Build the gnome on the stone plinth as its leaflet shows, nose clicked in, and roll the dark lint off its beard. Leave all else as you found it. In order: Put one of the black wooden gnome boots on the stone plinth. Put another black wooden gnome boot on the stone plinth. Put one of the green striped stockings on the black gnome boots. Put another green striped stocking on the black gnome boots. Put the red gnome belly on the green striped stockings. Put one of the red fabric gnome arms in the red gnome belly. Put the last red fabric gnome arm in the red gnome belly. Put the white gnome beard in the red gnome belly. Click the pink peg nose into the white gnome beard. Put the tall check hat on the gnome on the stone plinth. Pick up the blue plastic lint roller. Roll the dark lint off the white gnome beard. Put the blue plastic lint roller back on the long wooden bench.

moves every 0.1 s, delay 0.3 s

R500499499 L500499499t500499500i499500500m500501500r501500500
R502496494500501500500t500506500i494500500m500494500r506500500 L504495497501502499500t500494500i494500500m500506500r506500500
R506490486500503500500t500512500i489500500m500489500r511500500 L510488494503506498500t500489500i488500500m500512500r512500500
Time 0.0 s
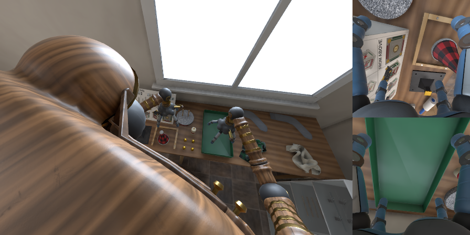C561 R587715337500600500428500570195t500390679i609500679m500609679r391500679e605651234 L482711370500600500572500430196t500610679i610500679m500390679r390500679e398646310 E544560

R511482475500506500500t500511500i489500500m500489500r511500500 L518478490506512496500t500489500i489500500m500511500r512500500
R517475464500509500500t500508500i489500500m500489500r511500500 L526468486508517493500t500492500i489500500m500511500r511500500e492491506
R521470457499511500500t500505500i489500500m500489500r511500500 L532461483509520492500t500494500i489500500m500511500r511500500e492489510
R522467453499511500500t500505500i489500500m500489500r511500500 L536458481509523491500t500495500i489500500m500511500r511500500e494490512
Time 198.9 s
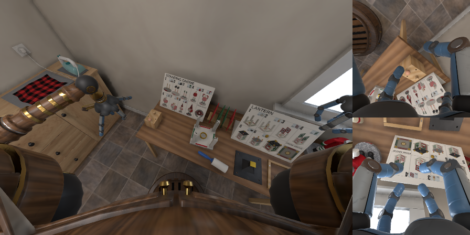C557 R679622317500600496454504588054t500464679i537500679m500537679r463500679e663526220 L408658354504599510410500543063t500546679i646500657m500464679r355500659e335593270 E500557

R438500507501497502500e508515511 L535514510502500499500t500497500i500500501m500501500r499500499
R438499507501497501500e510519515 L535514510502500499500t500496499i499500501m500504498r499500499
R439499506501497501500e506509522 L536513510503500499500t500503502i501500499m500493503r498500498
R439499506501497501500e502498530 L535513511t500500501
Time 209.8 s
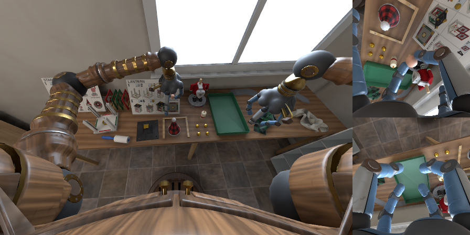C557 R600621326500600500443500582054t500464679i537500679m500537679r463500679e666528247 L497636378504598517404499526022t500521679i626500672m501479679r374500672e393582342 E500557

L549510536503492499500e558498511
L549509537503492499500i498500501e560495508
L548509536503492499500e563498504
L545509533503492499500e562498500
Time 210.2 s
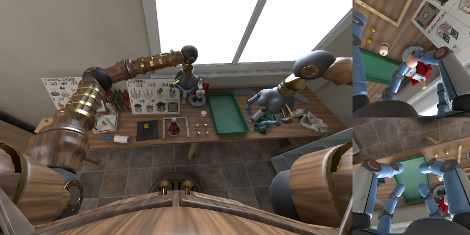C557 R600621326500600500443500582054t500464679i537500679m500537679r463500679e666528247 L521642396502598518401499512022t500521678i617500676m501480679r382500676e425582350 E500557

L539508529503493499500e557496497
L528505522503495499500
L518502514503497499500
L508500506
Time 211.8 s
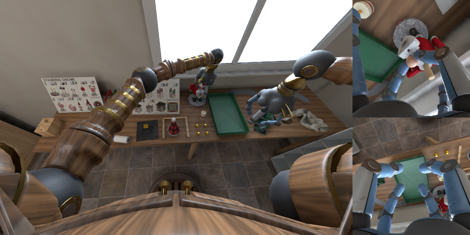C557 R600621326499600500443500582054t500464679i537500679m500537679r463500679e665528247 L549658420493597522400494498023t500522678i626500672m500479679r374500672e466583347 E500557

L499508499i502500499r498500499
L499507499t500496498i504500498r497500498
Lm500505498
Lr498500499
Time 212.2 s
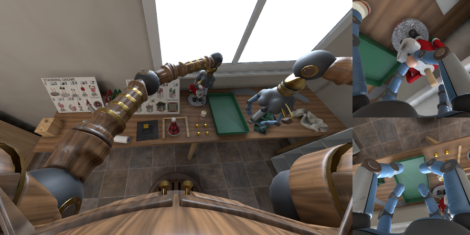C557 R600621326499600500443500582054t500464679i537500679m500537679r463500679e665528247 L549663421493597523400493498022t500521679i623500673m500479679r376500673e467585347 E500557

hold
Li501500499
L499499498
hold
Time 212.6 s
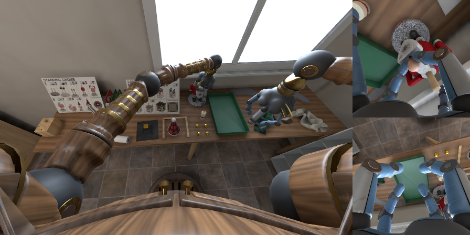C557 R600621326499600500443500582054t500464679i537500679m500537679r463500679e665528247 L549665421493597523400493498018t500519678i627500671m500481678r373500671e467586346 E500557

L499499498
hold
hold
L499497498
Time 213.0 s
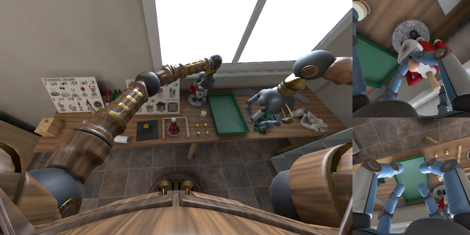C557 R600621326499600500443500582054t500464679i537500679m500537679r463500679e665528247 L549665421493597523400493498018t500519677i628500670m500481678r372500671e467586346 E500557

L499495498499500500500
L498496497498500499500
L497498496496500498500
L497499496495500497500
L497499497495500497500e503497499
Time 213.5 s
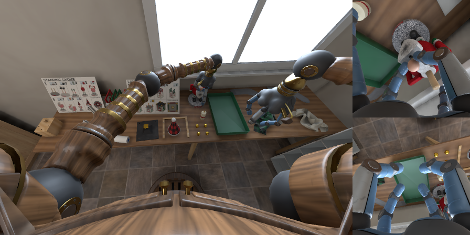C557 R600621326499600500443500582054t500464679i537500679m500537679r463500679e665528247 L550664420493597522400493498018t500519677i628500670m500481678r372500671e468586346 E500557

L498500497
L499498498499500499500m501504498
L499499498
Lm500503499
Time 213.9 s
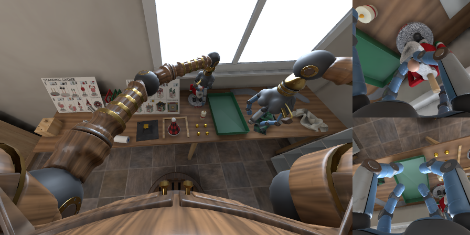C557 R600621326499600500443500582054t500464679i537500679m500537679r463500679e665528247 L549664419496599515400497498018t500519677i628500670m500481678r372500671e467586347 E500557

hold
hold
hold
L498498499
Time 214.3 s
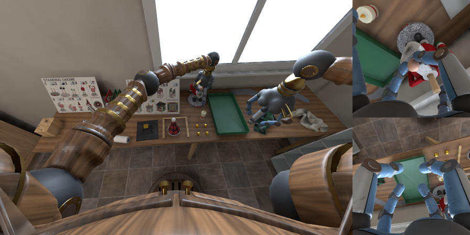C557 R600621326499600500443500582054t500464679i537500679m500537679r463500679e665528247 L549664419497599515400497498018t500519677i628500670m500482678r372500671e466585347 E500557

hold
hold
hold
L499499499m500504498
hold
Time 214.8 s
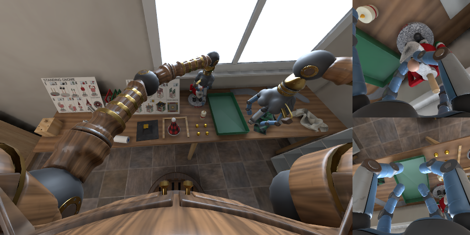C557 R600621326499600500443500582054t500464679i537500679m500537679r463500679e665528247 L549664419497599515400497498018t500519677i628500670m500482678r372500671e466585347 E500557

L499501499
L499503499
L499502499
hold
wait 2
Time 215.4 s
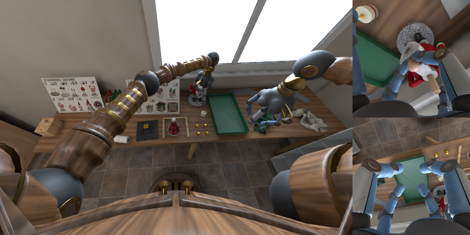C557 R600621326499600500443500582054t500464679i537500679m500537679r463500679e665528247 L549665419497599515400497498018t500519678i628500670m500482678r372500671e467586347 E500557

hold
L499500499
hold
L499500498
hold
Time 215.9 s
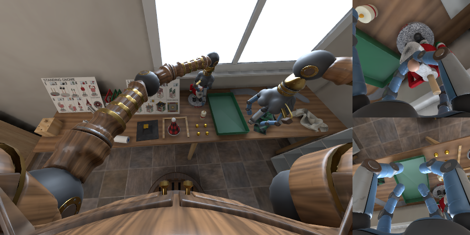C557 R600621326499600500443500582054t500464679i537500679m500537679r463500679e665528247 L549665419497599515400497498018t500519678i628500670m500482678r372500671e467586346 E500557

hold
hold
L500498499
L500497499
L499498499
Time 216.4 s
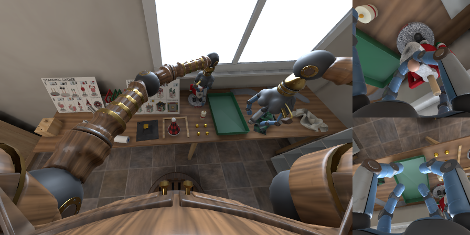C557 R600621326499600500443500582054t500464679i537500679m500537679r463500679e665528247 L549666419497599515400497498018t500519678i628500670m500482678r372500671e467586346 E500557

L499500499
hold
hold
hold
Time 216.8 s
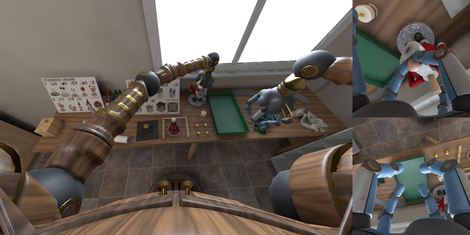C557 R600621326499600500443500582054t500464679i537500679m500537679r463500679e665528247 L549665420497599515400497498018t500519678i628500670m500482678r372500671e467586346 E500557

L498500498
L498501498
L499501499
L499500499
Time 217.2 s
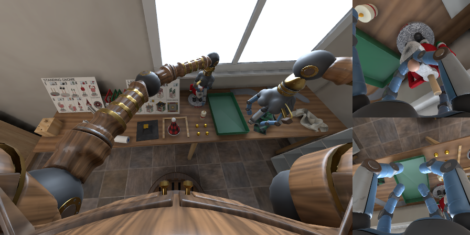C557 R600621326499600500443500582054t500464679i537500679m500537679r463500679e665528247 L549666420497599515400497498018t500519678i628500670m500482678r372500671e468586346 E500557

Lm498503499
hold
hold
L499498499t500497499i498500501m499504498r501500501
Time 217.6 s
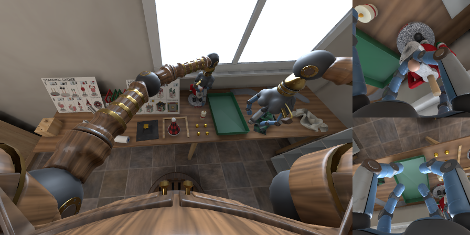C557 R600621326499600500443500582054t500464679i537500679m500537679r463500679e665528248 L549666420497599515400497498018t500519678i628500670m501482678r372500671e468586346 E500557

L499497499t500496498i495500503m499506497r504500502
Lt500497499i494500504m499504498
Lt500499499i497500502m500502499r501500501
Lt500499500i502500499m500501500r498500499
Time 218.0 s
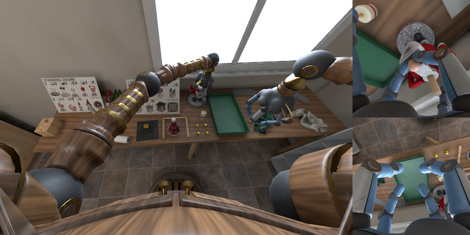C557 R600621326499600500443500582054t500464679i537500679m500537679r463500679e665528248 L549666420497599515400497498017t500519678i627500671m499482678r372500671e468586346 E500557

Lt500501500i504500497m500499500r497500499
Lt500501500m500499500
Lt500502500m500498500
Lt500503500m500497500
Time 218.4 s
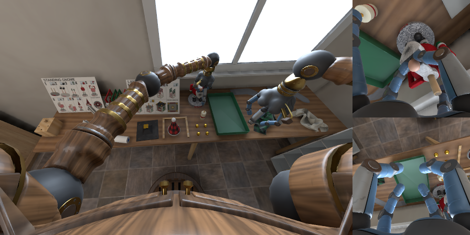C557 R600621326499600500443500582054t500464679i537500679m500537679r463500679e665528247 L549666420497599515400497498018t500520678i624500673m499482678r374500672e468586346 E500557

Lm500497500
Lt500500499
Lt500499500
hold
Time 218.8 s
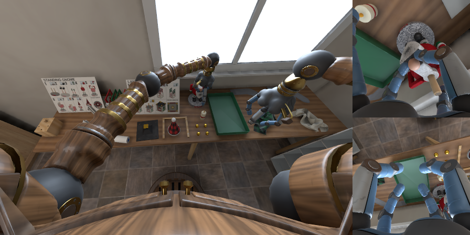C557 R600621326499600500443500582054t500464679i537500679m500537679r463500679e665528247 L549666420497599515400497498023t500523678i627500671m499480678r372500672e468586346 E500557

hold
hold
L498489498t500502500m500498500
L498480499499500500500t500504500i509500495m501495500r493500495
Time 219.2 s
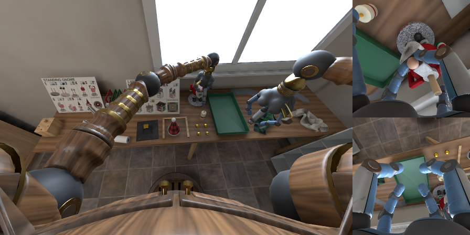C557 R600621326499600500443500582054t500464679i537500679m500537679r463500679e665528247 L549666420497599515400497498025t500522678i627500671m499478678r372500672e468586346 E500557

L498479501496500499500t500504500i514500491r492500494
L498485502493500499500i514500490m501496501r491500493
L499491501495500499500t500502501i509500493r489500492
Li506500495r490500492
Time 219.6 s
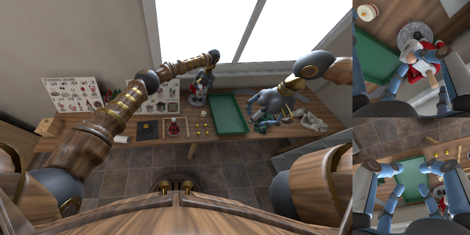C557 R600621326499600500443500582054t500464679i537500679m500537679r463500679e665528247 L549661420497599514400497498030t500525678i632500668m500476678r369500669e467584347 E500557

Lr493500494
L498499499500500500500t500497500i502500498m500503500r496500497
Lt500494500m500505500
Lm500505500
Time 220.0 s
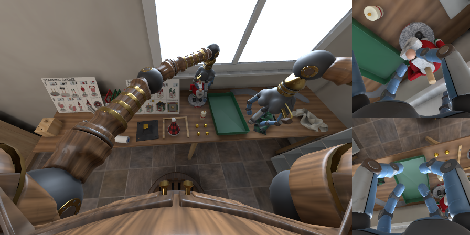C557 R600621326499600500443500582054t500464679i537500679m500537679r463500679e665528247 L549658420498600508400498498035t500528679i644500659m500473679r357500660e471582346 E500557

Lt500495500m500505500
Lt500495500m500505500
Lt500495500m500506500
Lt500494500m500506500
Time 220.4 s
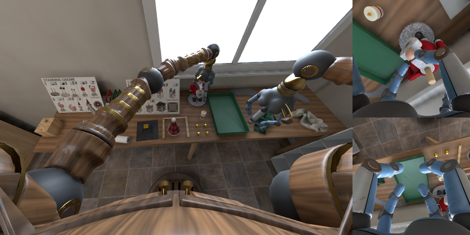C557 R600621326499600500443500582054t500464679i537500679m500537679r463500679e665528247 L549658421498600507400498498025t500522679i646500658m500477679r354500658e471581346 E500557

Lt500494500m500506500
Lt500494500m500506500
Lt500494499m500506499
Lt500494499m500507499
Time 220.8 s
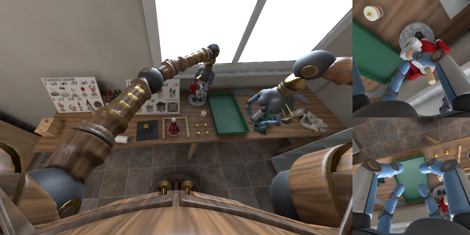C557 R600621326499600500443500582054t500464679i537500679m500537679r463500679e665528247 L549658421498600507400498498012t500515679i646500657m500484679r354500658e471581346 E500557

Lt500498500m500503499
Lt500493496i497500502m500512493r502500502
Lt500482488i494500505m500526482r505500505
Lt500480486i492500506m500530478r508500506
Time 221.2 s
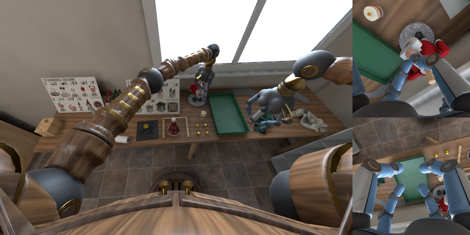C557 R600621326499600500443500582054t500464679i537500679m500537679r463500679e665528247 L549658421498600507400498498000t500508679i646500657m500490679r354500658e471581346 E500557

Lt500487492i492500506m500520487r508500507
Lt500494496i492500506m500510494r508500506
Lt500500499i492500505m500501499r508500506
L499503498t500500499i492500505r508500505
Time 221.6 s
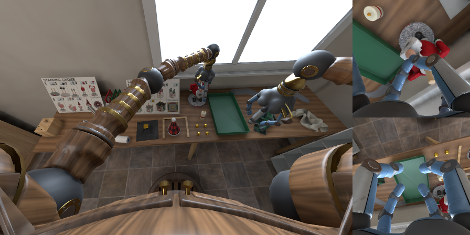C557 R600621326499600500443500582054t500464679i537500679m500537679r463500679e665528247 L549658421498600507400498498000t500506678i639500663m500493678r361500663e471581346 E500557

L499507497i494500504r505500503
L499509497t500499499i498500502r502500501
L498509498
L498509498t500496498i503500498m500505497r497500498
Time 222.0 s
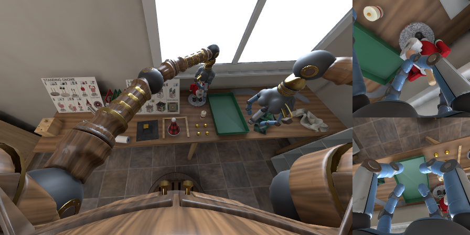C557 R600621326499600500443500582054t500464679i537500679m500537679r463500679e665528247 L549659421498600507400498498000t500509678i629500669m500492678r370500670e472582346 E500557

L498511498i506500496m499506497r495500496
L498511498t500495498i507500496r494500496
Li506500496r494500496
hold
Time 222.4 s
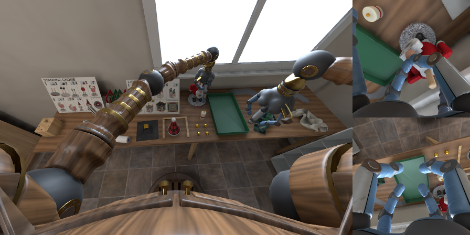C557 R600621326499600500443500582054t500464679i537500679m500537679r463500679e665528248 L550661421498600508400499498000t500509678i630500670m501492678r370500670e472584346 E500557

Lt500495498i502500498m499507497r498500498
L497509499
L497503500
L497497500
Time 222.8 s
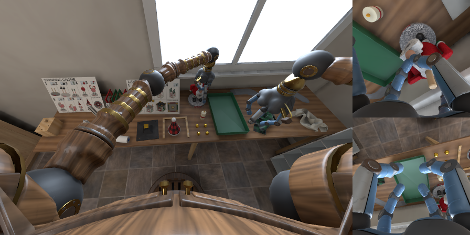C557 R600622327499600500443500582054t500464679i537500679m500537679r463500679e665528249 L550662421498600508400498498000t500508678i636500665m501492678r363500665e473584346 E500557

L497491500
L497487500t500495498i501500500m499508496r499500500
L498489498t500494497
Li499500501m500509495r501500501
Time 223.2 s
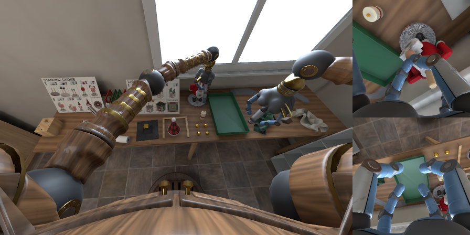C557 R600622326499600500443500582054t500464679i537500679m500537679r463500679e665528248 L549661420498600507400498498000t500508678i637500664m500492678r363500664e472583345 E500557

Lt500493496m500511494r502500502
Lt500492496m500512493r503500502
Lt500491495i498500501m500513492r502500501
Li497500502m500514491r500500499
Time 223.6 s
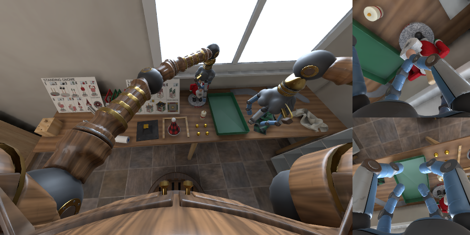C557 R600621326499600500443500582054t500464679i537500679m500537679r463500679e665528247 L549658421498600508400498498000t500507678i638500665m500492678r362500664e471582346 E500557

L499493498t500496498i492500505m500506497r508500505e505493499
L499484498t500498498i492500505m500503498
L492475496t500498498i495500503r506500504
L479471490499498500500t500498498i499500500r501500500
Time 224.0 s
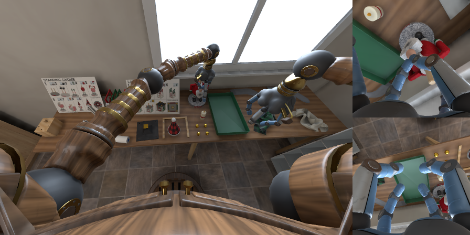C557 R600621326499600500443500582054t500464679i537500679m500537679r463500679e665528247 L549658420498600507400498498000t500507679i635500666m500493678r365500666e471582346 E500557

L465475485499496499500i502500499m500503498r498500499
L453486480499495499500e442505509
R494500500 L446494477499495500500i502500499r498500499e439508505
R487503502500499500500 L444495475498494500500t500498499e440510500
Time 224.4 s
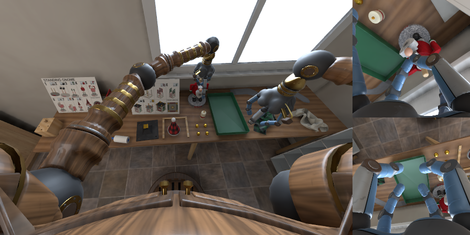C557 R600622326499600500443500582054t500464679i537500679m500537679r463500679e665528247 L543647418498600508400498496000t500508678i628500670m500492678r372500670e463578349 E500557

R477507506 L443495474497494499500e442512496
R463512510500498500500 L442496474497494500500e443511492
R452516513500497499500 L442496475498493500500e445509489
R446518514500496499500 L442496475497493500500e447509486
